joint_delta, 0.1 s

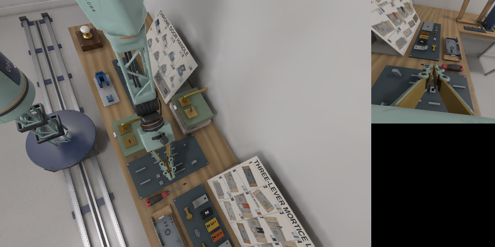R joints 39 66 109 -125 44 -5, 562 -685 79, -1 -72 -69, -100 1 0, 3. Torso joints 337. Base. Camera 471 -761 891, 30 29 -91, 87 -46 14

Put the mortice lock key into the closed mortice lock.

R500479512507496490497 B500500500
